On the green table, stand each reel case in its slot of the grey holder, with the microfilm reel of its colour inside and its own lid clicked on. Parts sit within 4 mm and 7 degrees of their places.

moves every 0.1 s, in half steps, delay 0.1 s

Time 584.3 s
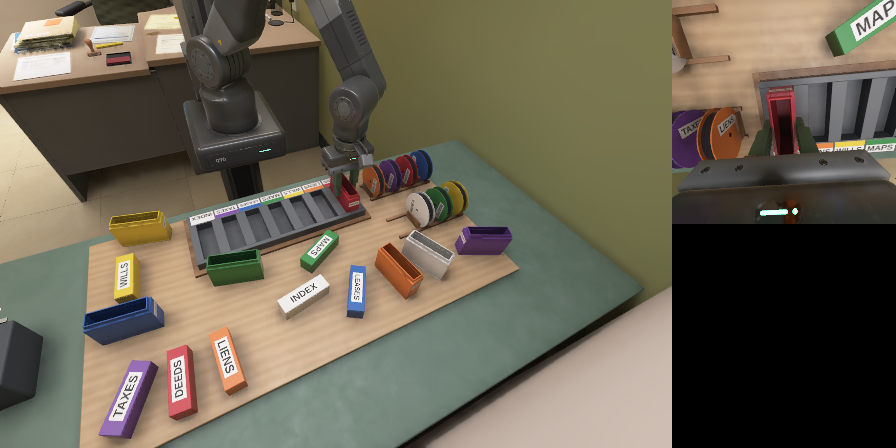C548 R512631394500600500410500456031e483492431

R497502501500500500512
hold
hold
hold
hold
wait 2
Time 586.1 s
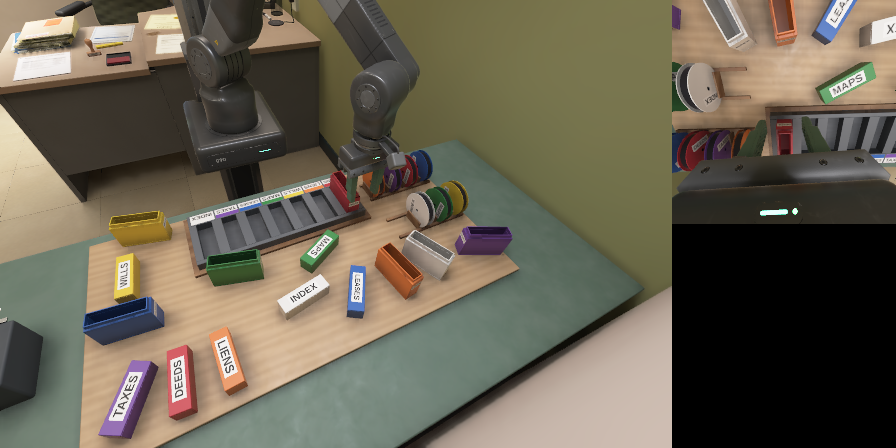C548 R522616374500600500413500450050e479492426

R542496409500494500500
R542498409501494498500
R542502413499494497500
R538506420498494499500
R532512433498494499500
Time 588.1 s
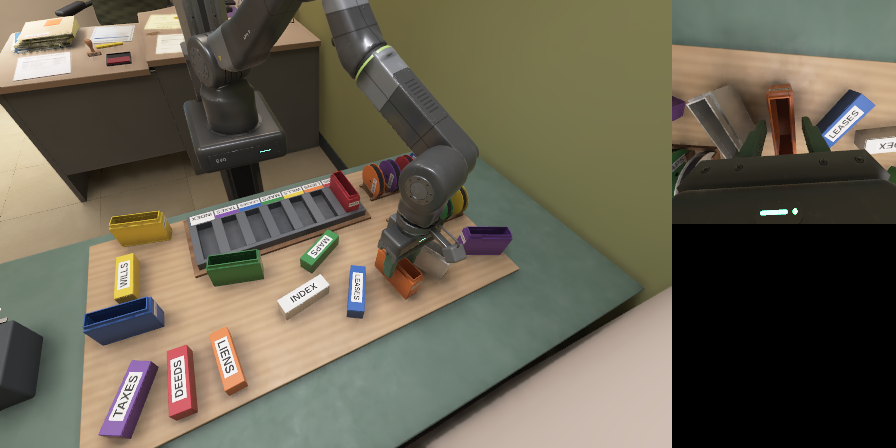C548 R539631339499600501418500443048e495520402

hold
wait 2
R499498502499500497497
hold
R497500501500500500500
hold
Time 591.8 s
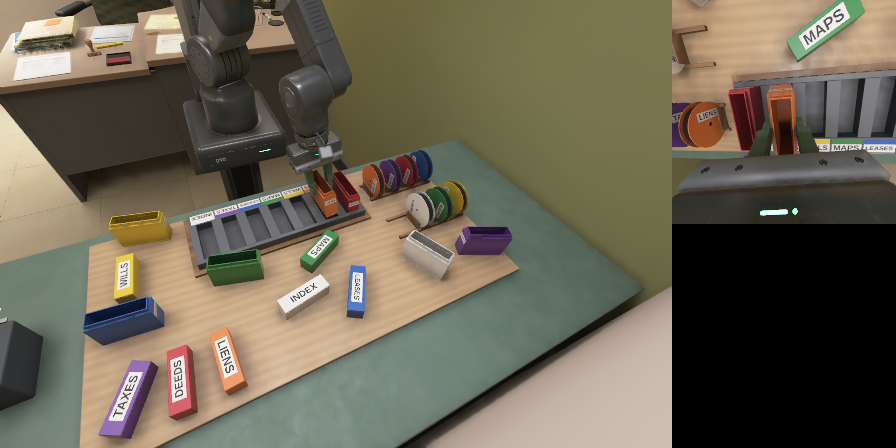C548 R498625388514599499411512456031e468485429

R499516504501502511500
R504524501502500518500
R506526500504500518500
R506520500501500515500
R503508499
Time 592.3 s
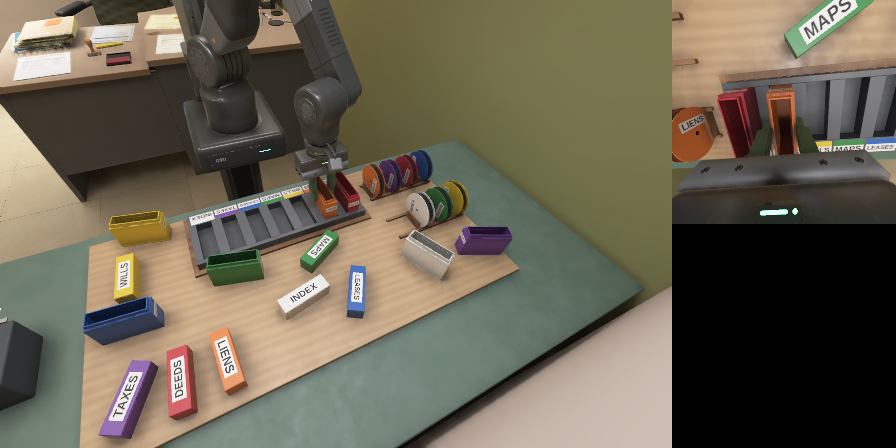C548 R498630388502600500410502457031e474489426

R500502500
R498502499501500498500
hold
hold
R500502500500500500511
hold
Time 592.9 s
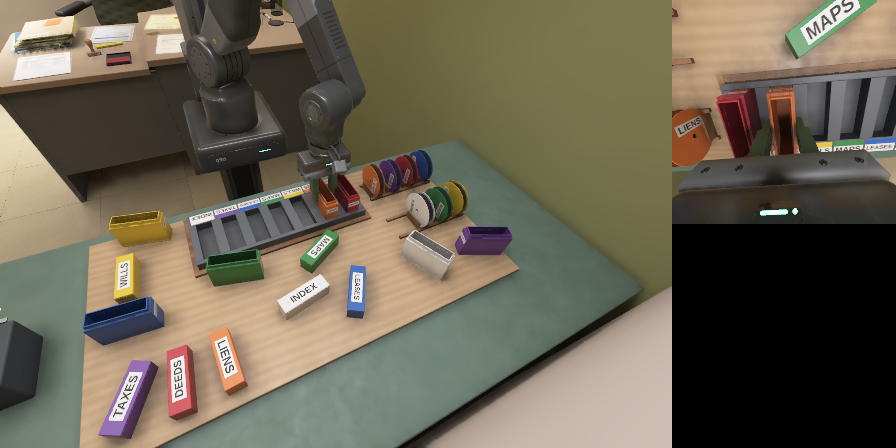C548 R499630388500600500410500456031e476490426

hold
hold
hold
R497498501
hold
hold
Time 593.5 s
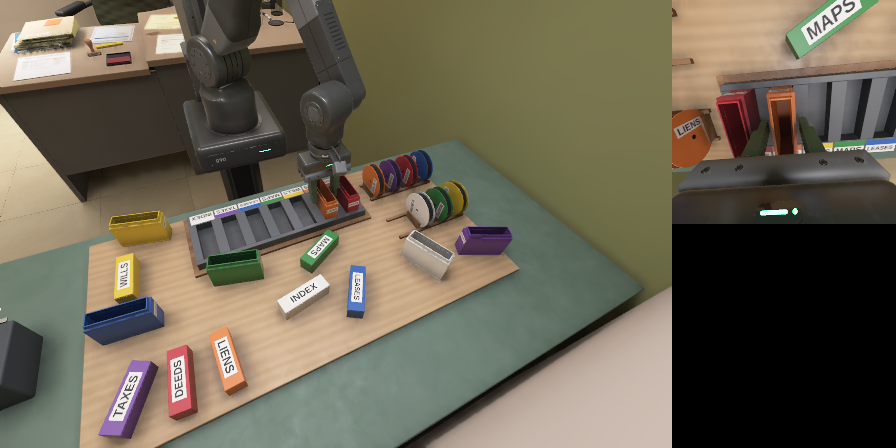C548 R499631388500600500410500456042e477490426

R497496501
R497476501
R497450501
R484440497500490500500
R467448493500478500507
R441464486500470500500
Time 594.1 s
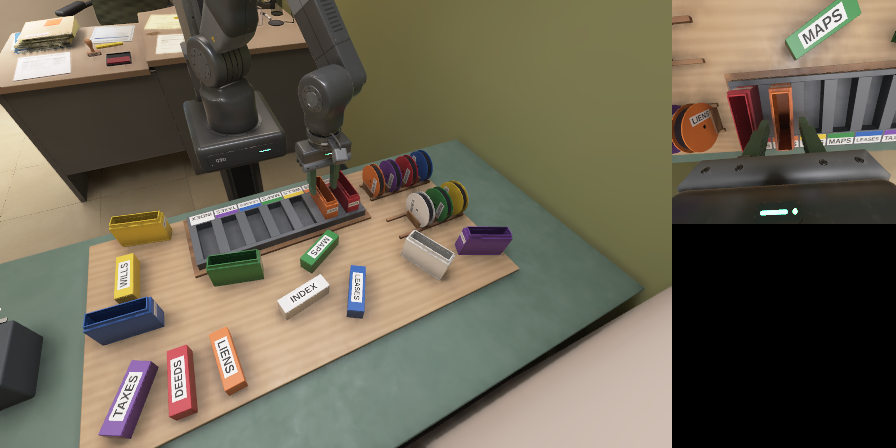C548 R498622388500600500411500453042e470486430

R420478481500464500500
R405488476500462500500
R397492473500462500500
R393496474500462500500
R391498473499462502500
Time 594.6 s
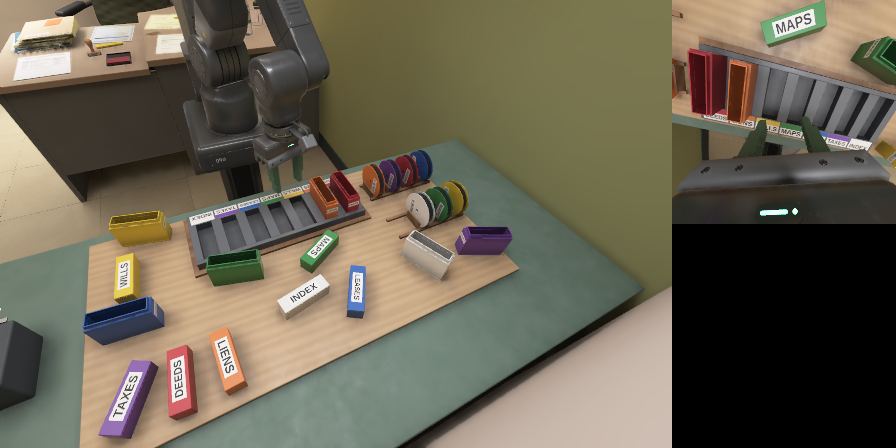C548 R476616382501600501431501427049e456481430

R391500473499462502500
R393498472497462501500
R393498472497464501500
R393498474499464502500
R391500471499462502500
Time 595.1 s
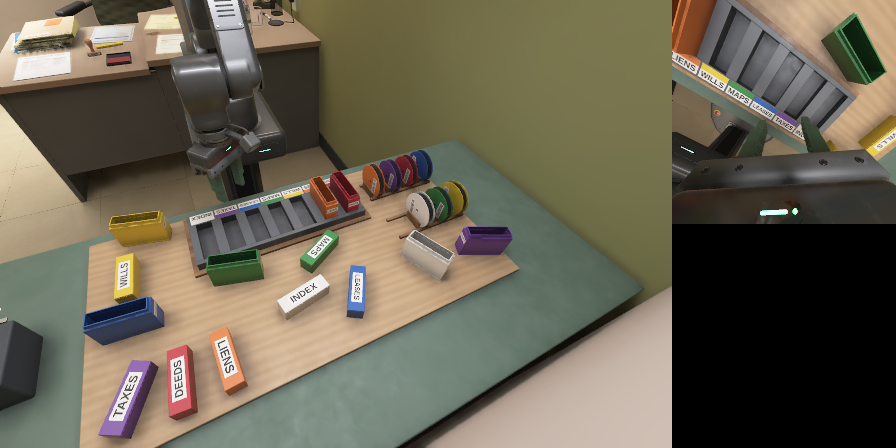C548 R446616375501600500461500408049e443480425

R391500471499462502500
R393500472499462502500
R393500472499462502500
R399504474499462502500
R407510476499464502500
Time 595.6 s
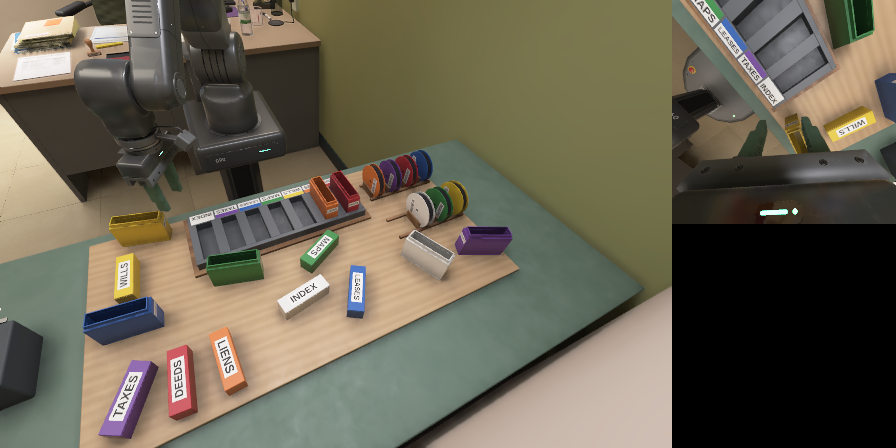C548 R417616367501600500496500400049e431481418

R426516481499468502500
R448520486499474502500
R471520492499484502500
R490518499
R500510500500498500500
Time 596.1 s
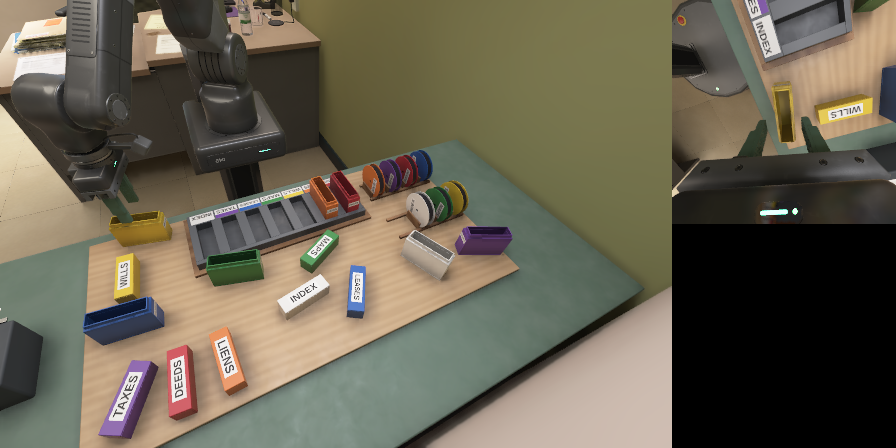C548 R399620362500600500523500403049e422486410

hold
hold
R501500503
R504516501499500502500
R506536502497500501500
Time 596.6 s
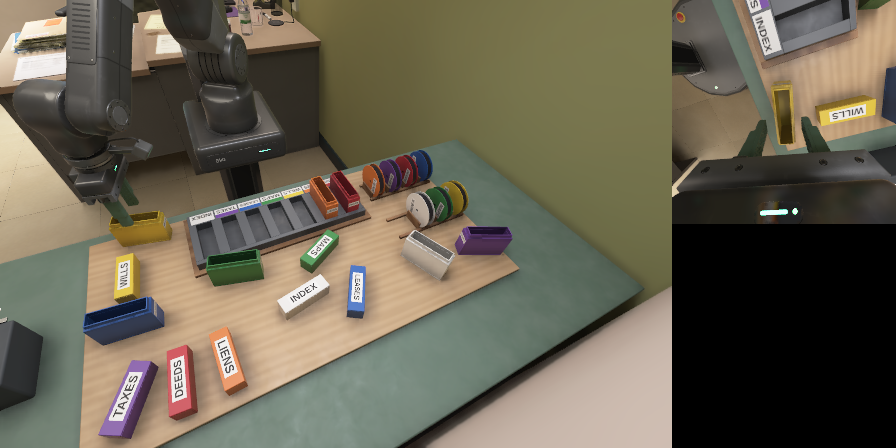C548 R399622362500600500524500403049e421487409

R504542501497500501500
R502538501499500502480
R502524501
R499510502
hold
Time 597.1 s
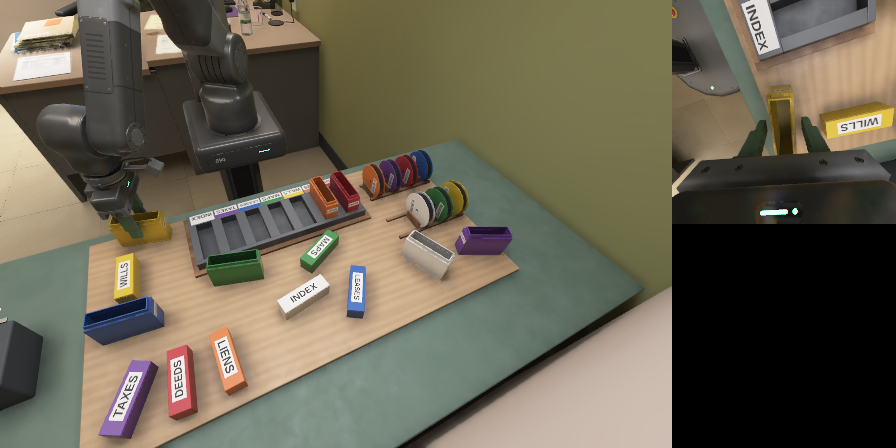C548 R399632362499600500524500403047e421491401

hold
R501498503500500500497
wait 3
R502490501498502499500
R506466502501508498500
R517446506501514498500
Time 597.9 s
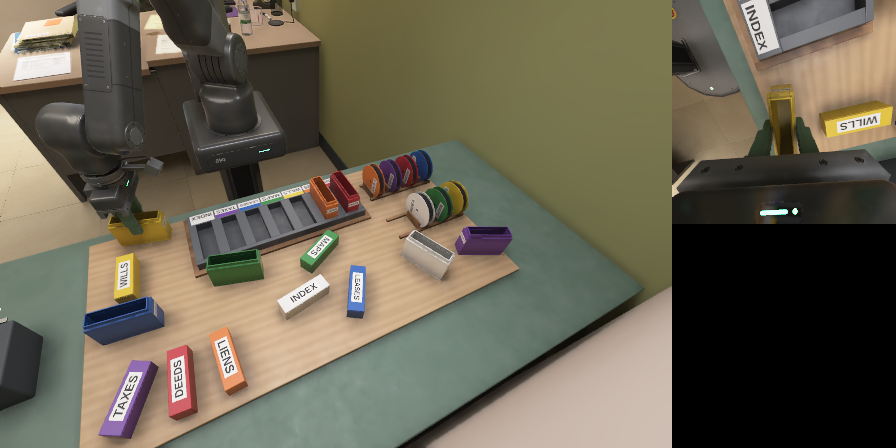C548 R399630362500600500522500403031e421491402

R537444510501524498500
R556452517501532496500
R569466520503534497500
R578478520503534497500
R584486520501536496500
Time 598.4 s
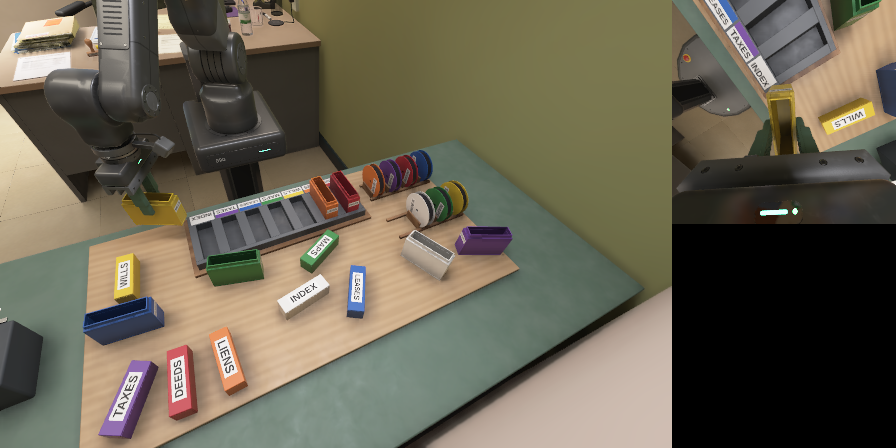C548 R413618365502600501496501400031e427484414

R585492523501536496500
R587496524504534495500
R588498522502534494500
R590498522501536496500
R590498522501536496500
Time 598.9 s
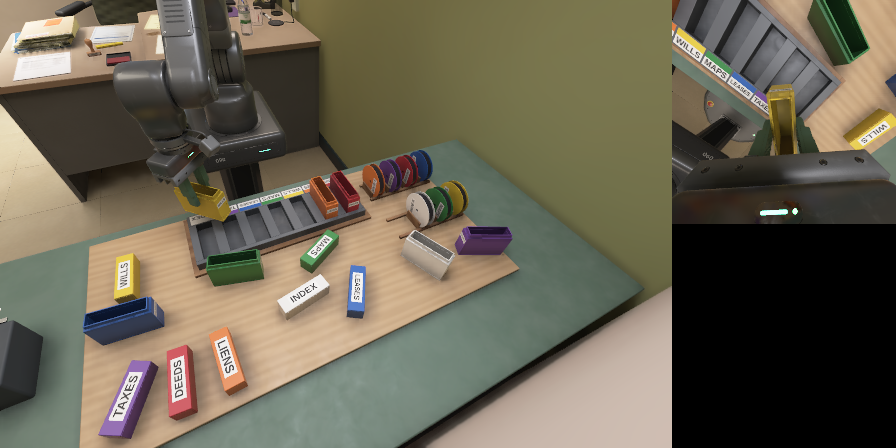C548 R437616371506600501463503407031e437481421

R590498522502536494500
R588498522504536495500
R588500522504534495500
R588500522502534494500
R586502521502536494500
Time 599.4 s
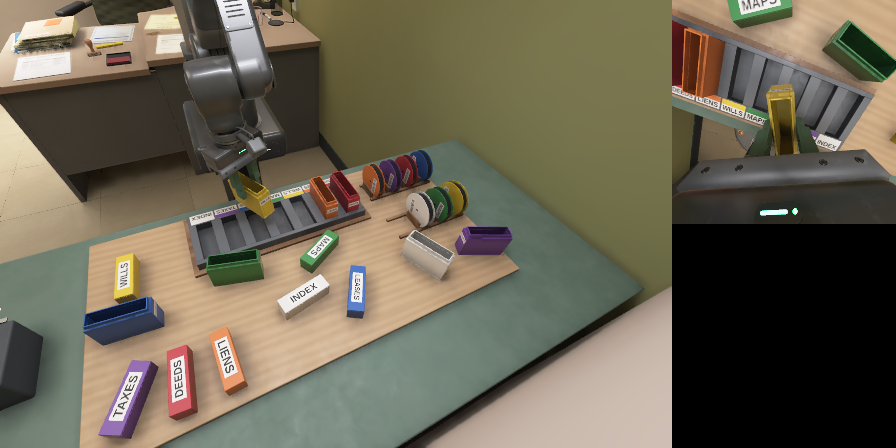C548 R461616377509600501435507425031e447480426

R582504520501536496500
R578508518501536496500
R568512517502532494500
R549518512502528494500
R529520508501522496500
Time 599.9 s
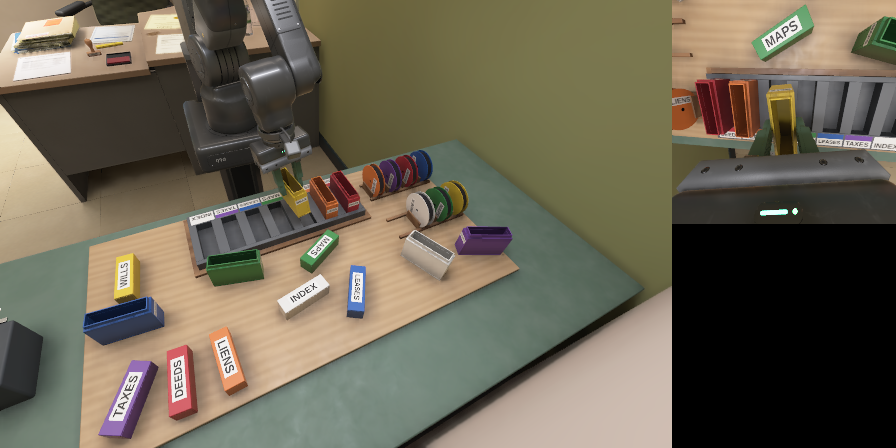C548 R482619382513599499414511450031e457481428

R514516503
R504510501
R498504499500500500500
hold
hold
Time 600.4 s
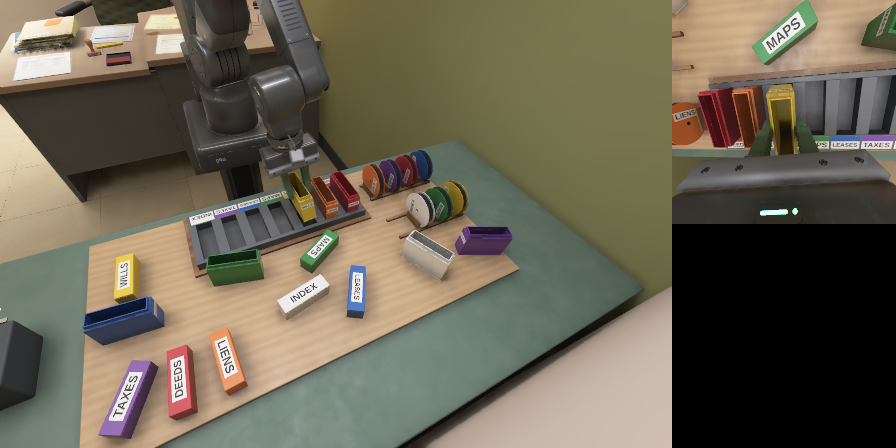C548 R485622382513599499411511456031e461483426

hold
R499502502
R499510502501500498500
R499514502
R497510503
R495508502499500502500
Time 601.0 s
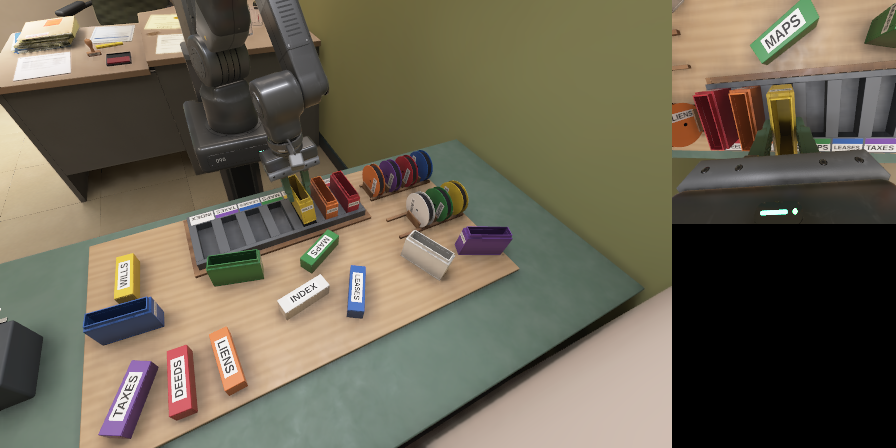C548 R485625382514599499411512456031e462484425

R499516502501500511500
R506524502502500518500
R506526500502500518500
R506520500501500515500
hold
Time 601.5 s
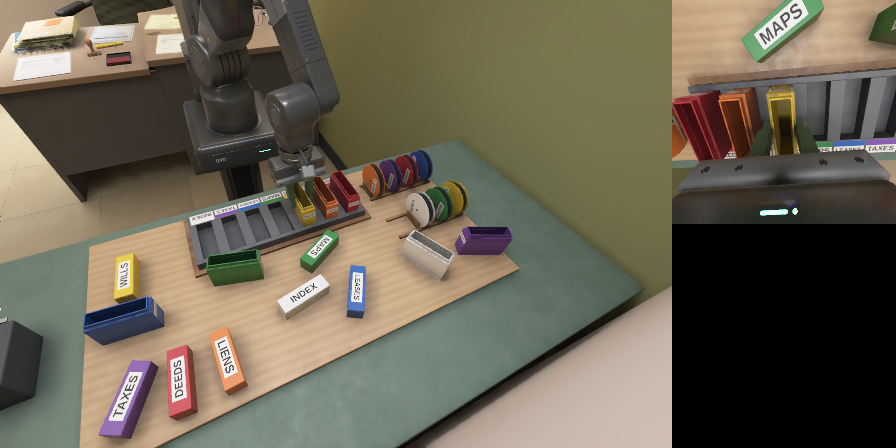C548 R486630382502600500410502456031e468488422

hold
hold
R497502501500500500512
hold
hold
hold
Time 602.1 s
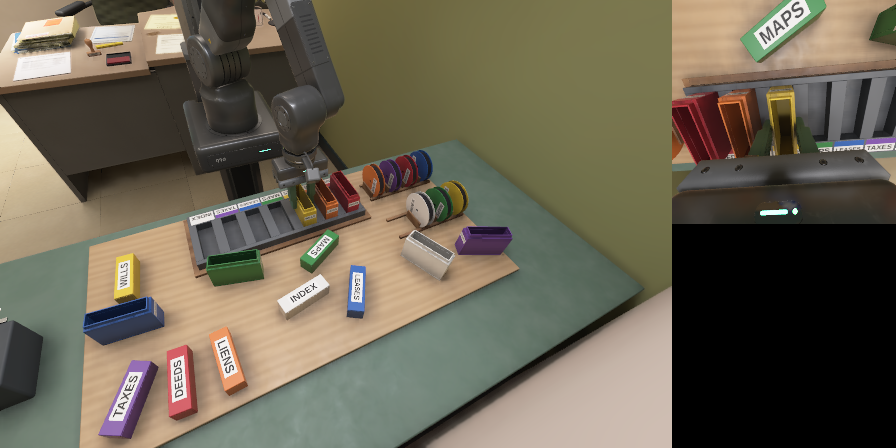C548 R486630382500600501410500456033e470489421

hold
hold
R500488500
R500466500
R498448499500496500500
R494450498500488500500
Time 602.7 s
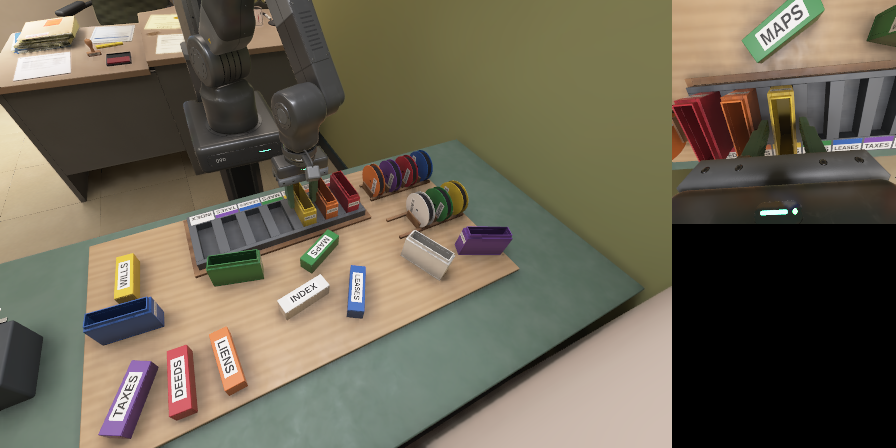C548 R486627382500600501410500456043e468488423

R491460490500480500507
R484472480500472500500
R477482469500466500500
R472488463500464500500
R470492458500464500500
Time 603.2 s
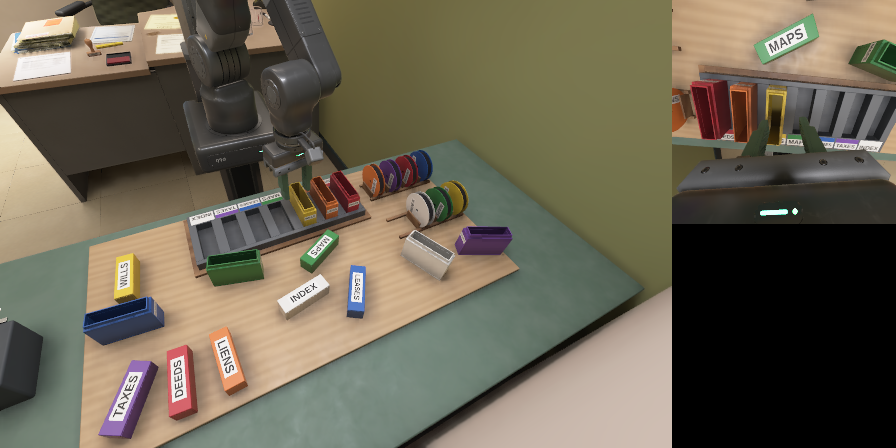C548 R483618378500600501422500438050e461484426

R469492455500464500500
R467494455500464500500
R466496452498464499500
R464498452498464499500
R464498450500462500500
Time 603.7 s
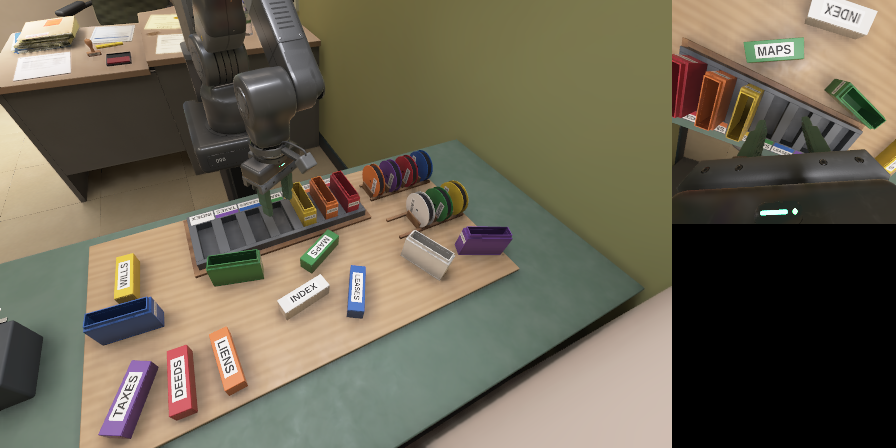C548 R474616365500600501447501415050e457485420

R464498450500462500500
R464498452500464500500
R465500454498464499500
R467502455497464501500
R467504455499464502500
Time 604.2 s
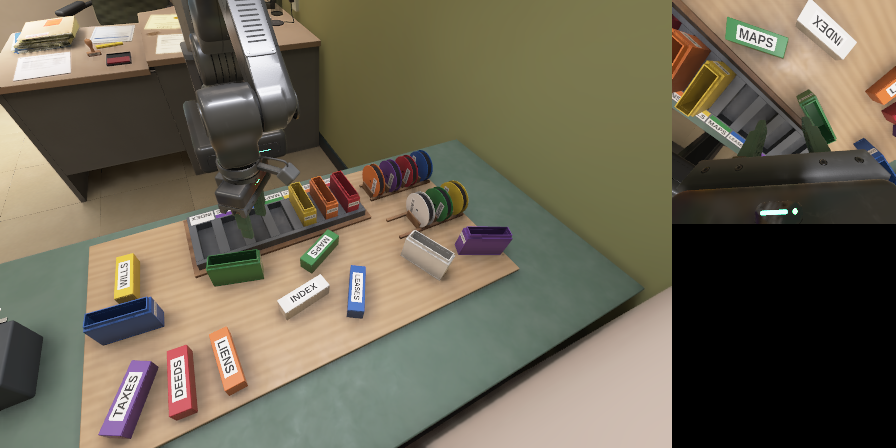C548 R465616351501600501480501402050e453488411

R468506457500464500500
R471510461498464499500
R477516469498466499500
R486518480500472500500
R492516491500484500500
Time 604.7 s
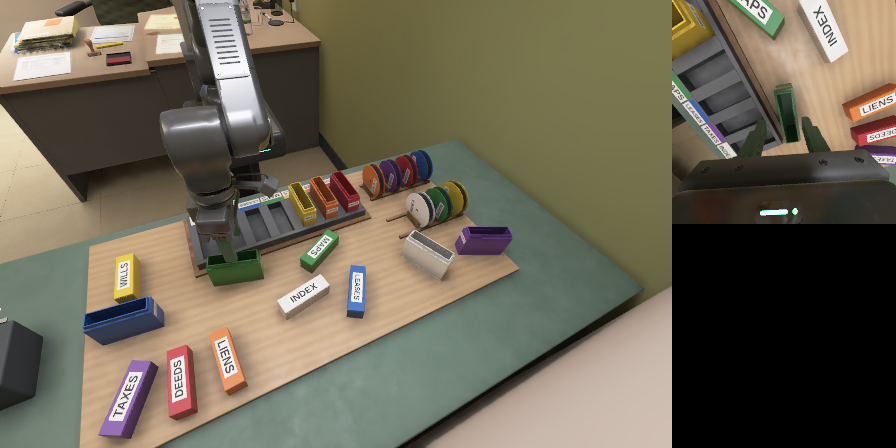C548 R457619339500600500515500401050e451493403

R498510499
R499504502
hold
hold
R501508503
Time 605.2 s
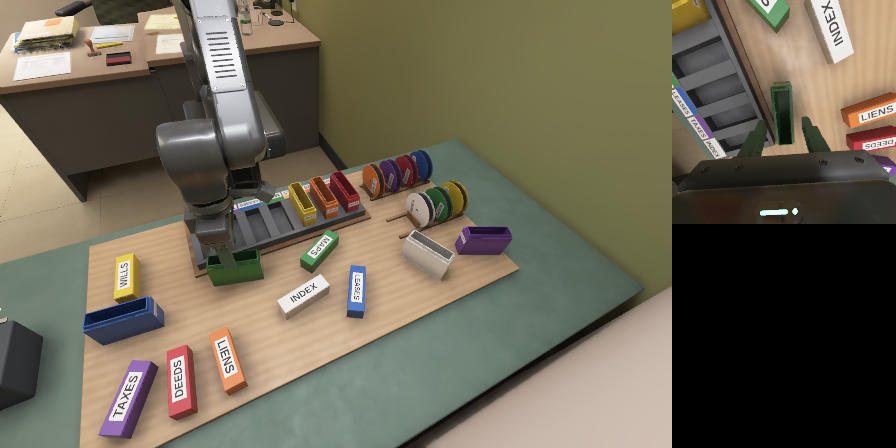C548 R456622338500600501522500402050e451495400

R501528503497502501500
R501542503
R501540503
R499532502500502500479
R499516502
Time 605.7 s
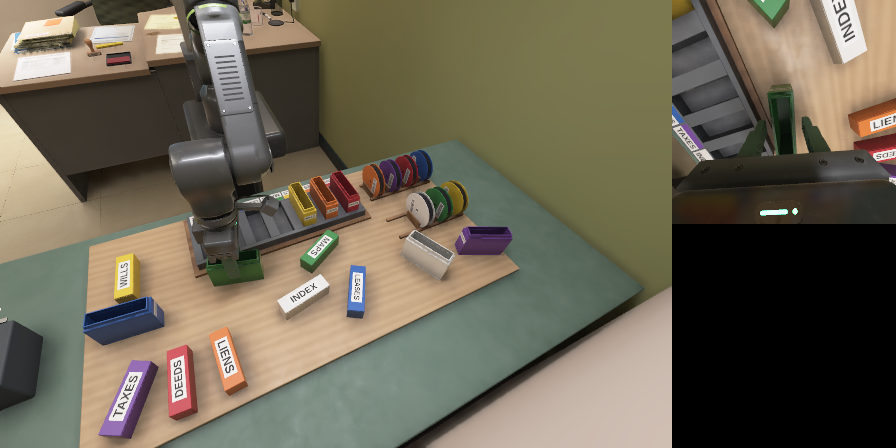C548 R456630338500600500521500402050e453498396

R499506502500500500500
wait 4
R499498502500500500497
hold
hold
R499488502
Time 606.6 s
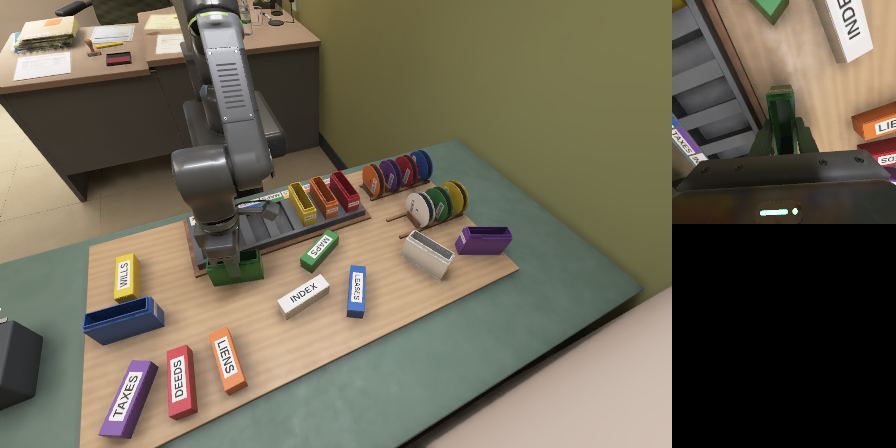C548 R456632338500600500520500402031e453500395

R499466502
R501452503500504500500
R502454507500512500500
R502464511501520498500
R506474519501528496500
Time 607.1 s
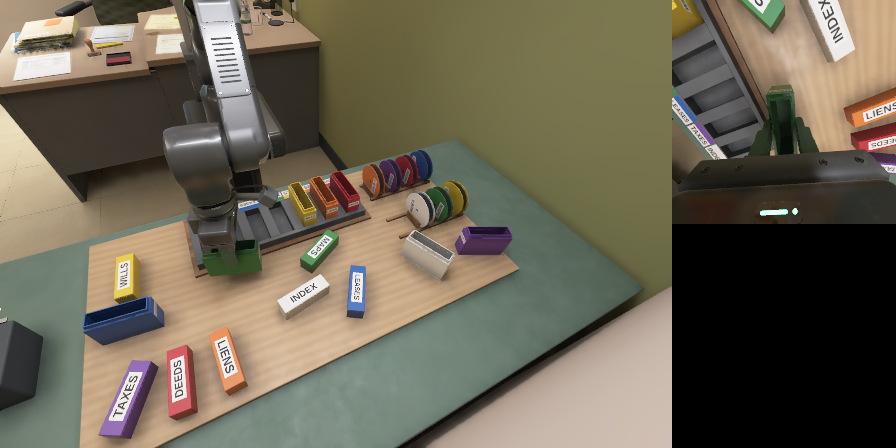C548 R456623339500600500514500401031e452495400

R512482527501534496500
R514486532503536497500
R514488539503536497500
R516490539501536496500
R517492542501536496500
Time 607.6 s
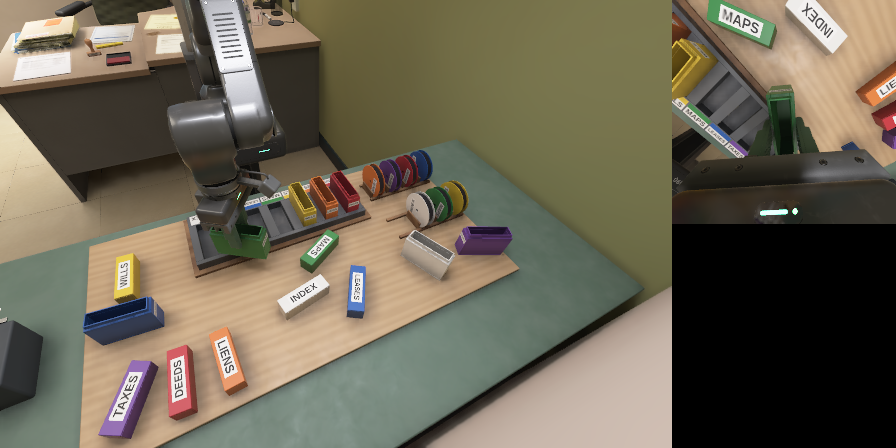C548 R460619347504600501481502402031e451491406

R519494544503536497500
R520494547504536495500
R519496549502534494500
R517496548501534496500
R518496546503536497500
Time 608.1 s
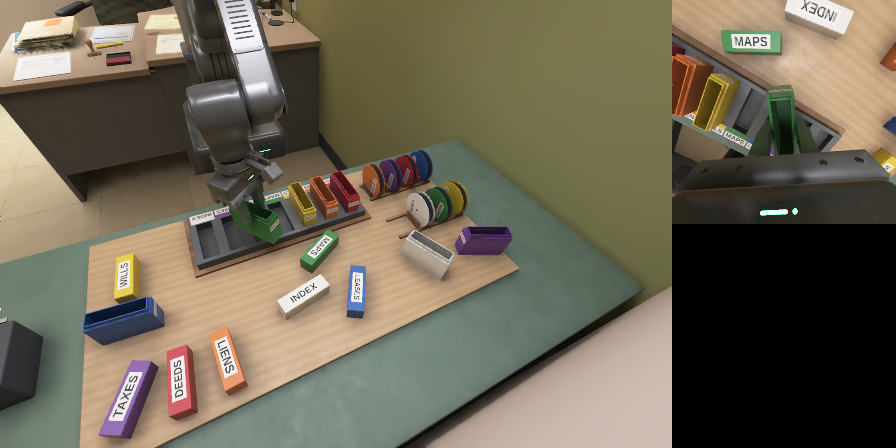C548 R465617359508600501450505414031e452486414

R519498544503536497500
R519500543501536496500
R517502542501536496500
R514506539504534495500
R514510534504534495500
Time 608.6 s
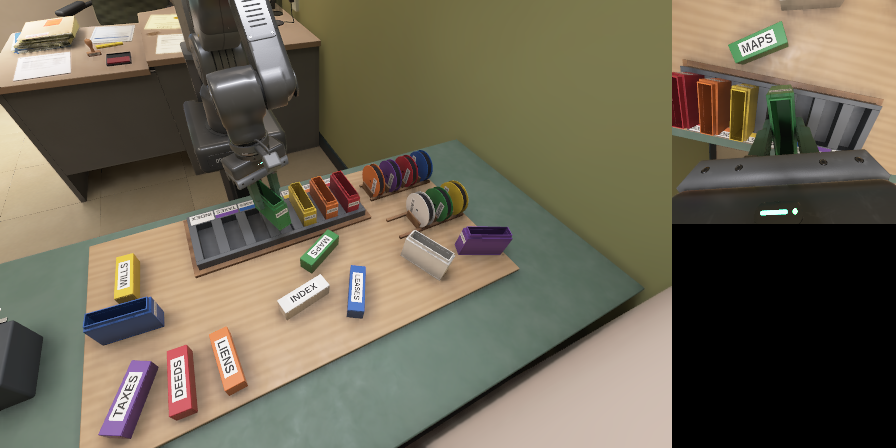C548 R470618371511599500423509436031e452483422

R512514527501534496500
R506516519501528498500
R503516510501516498500
R501512504501506498500
hold
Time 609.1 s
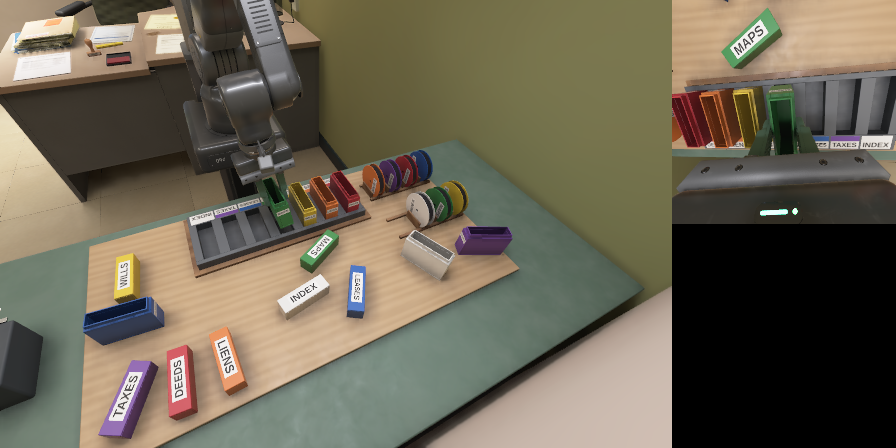C548 R473622376514599498411512456031e455483422

hold
hold
R498502499
R498512499
R497516501
R495510502
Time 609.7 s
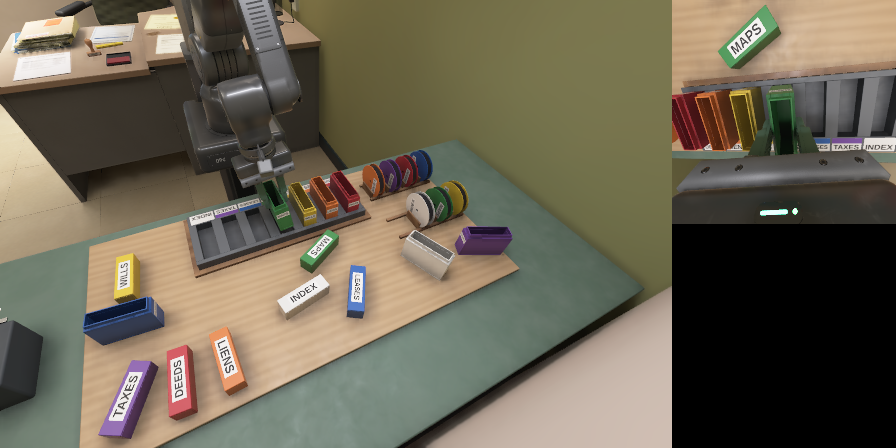C548 R472624376514599499411512457031e455484421

R495508502499500502500
R501518503501500511500
R504526501502498518500
R506526500502498520500
R504518499501500515500
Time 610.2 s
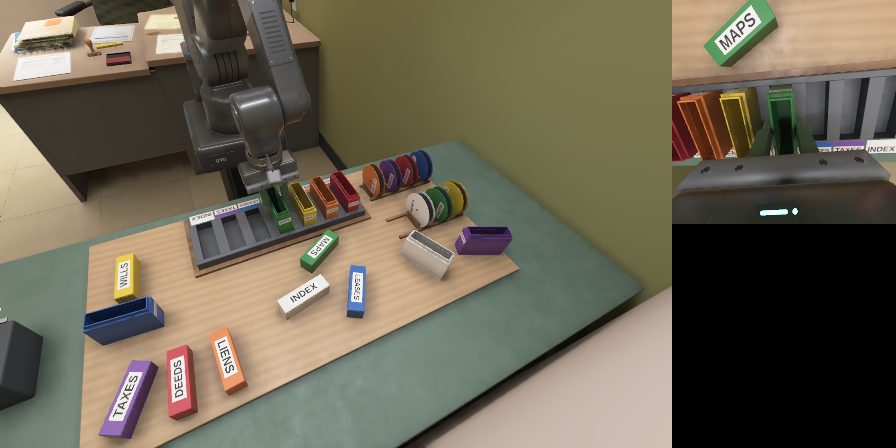C548 R473629376505600500410505456031e460487417

R502508501
R500502500499500502500
hold
R499502502
R499502502500500500512
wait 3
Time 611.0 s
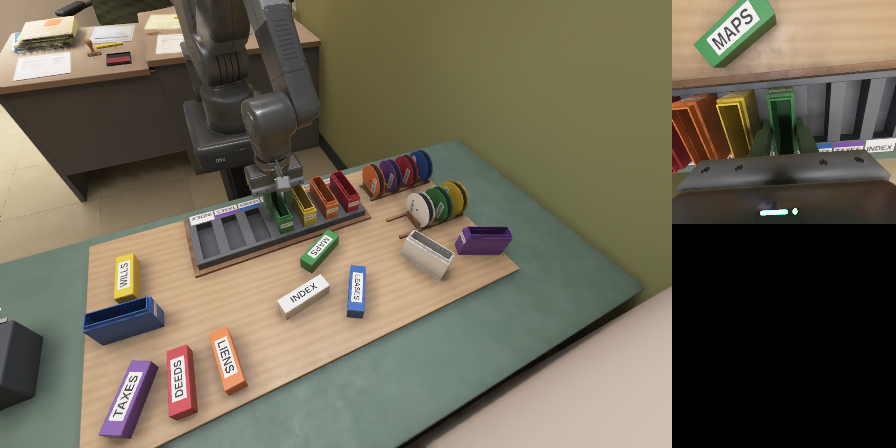C548 R474631376500600500410500456031e464489416

hold
hold
hold
hold
R497488501
R497464501
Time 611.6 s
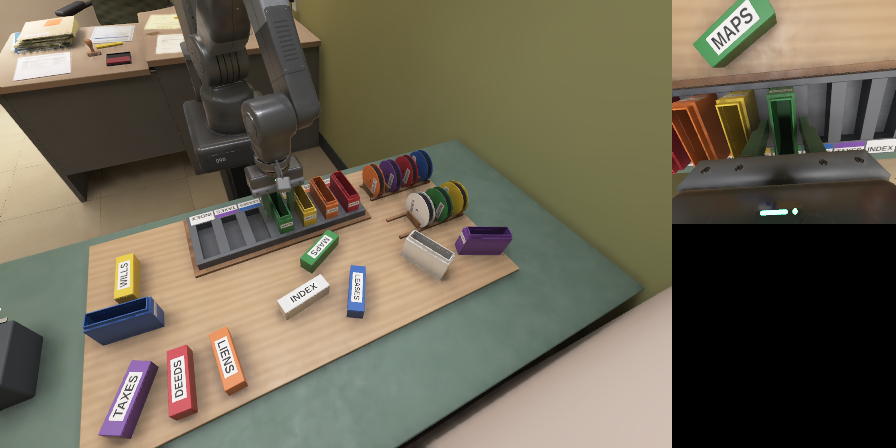C548 R474631376500600500410500456043e464489416

R496446499500496500500
R492444493500486500500
R481456481500478500507
R467470466500470500500
R457482453500464500500
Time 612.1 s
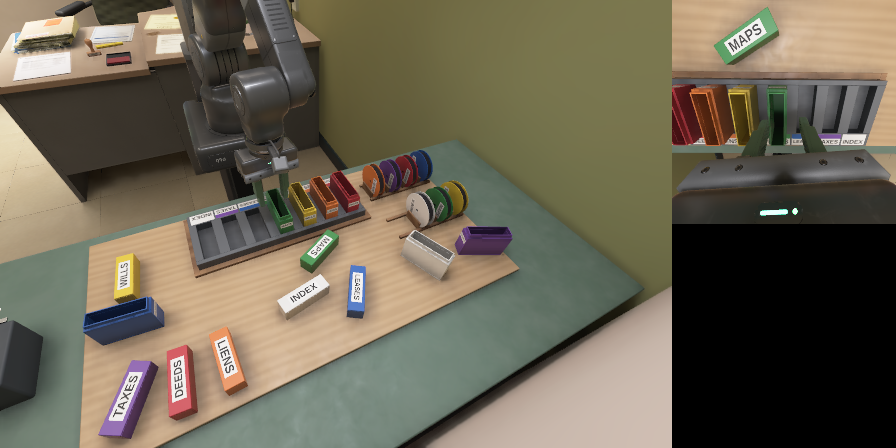C548 R471618373500600500416500445043e457484423

R450490447500462500500
R445494443500464500500
R443496438500464500500
R442496436500462500500
R441498438499462502500
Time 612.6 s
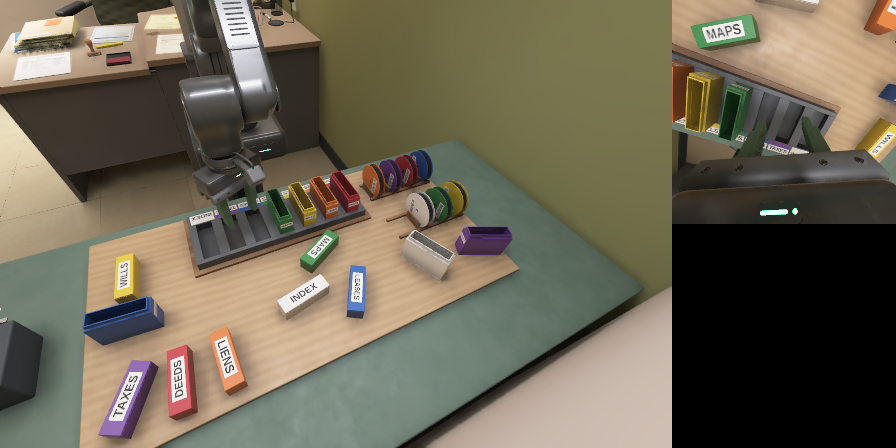C548 R456616356500600501440501420050e450485415

R441498438499462502500
R442498436500462500500
R440498435498464499500
R439498437497464501500
R441496438499462502500
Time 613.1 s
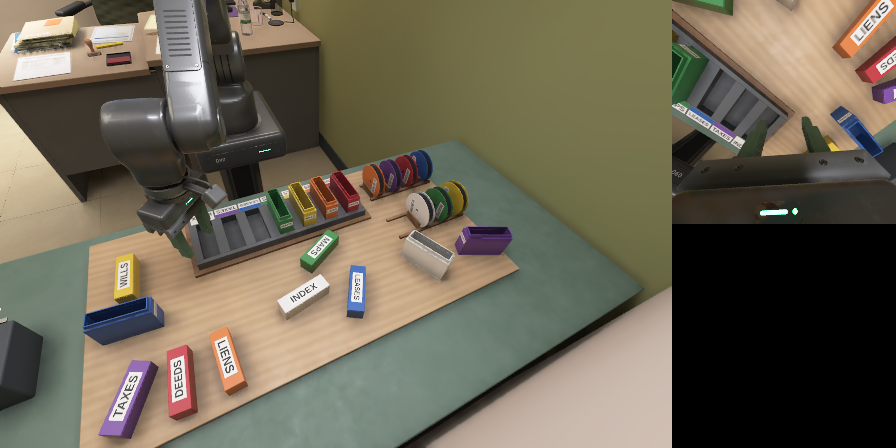C548 R440616338500600500472500404050e443490404

R443498438500462500500
R443500438500464500500
R443500438498464499500
R444502441497462501500
R447506444499462502500
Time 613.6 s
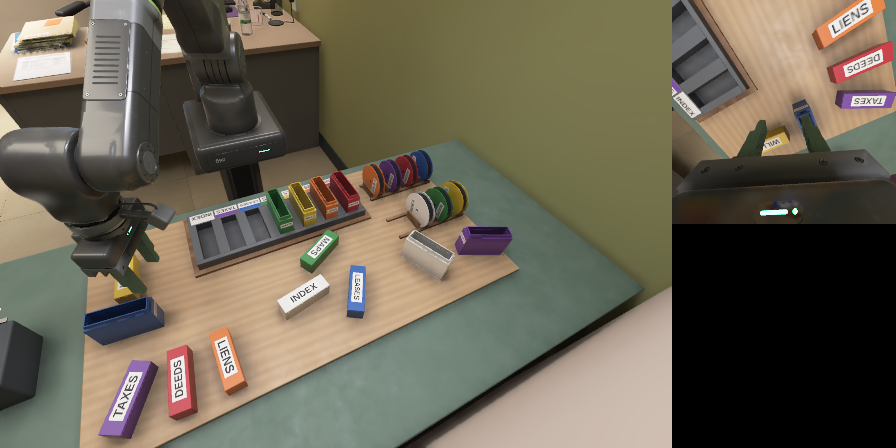C548 R424616321500600501508500400050e435498393

R454510450500464500500
R465518460498468499500
R477520475498476499500
R491516490499488502500
R498510499499496502500
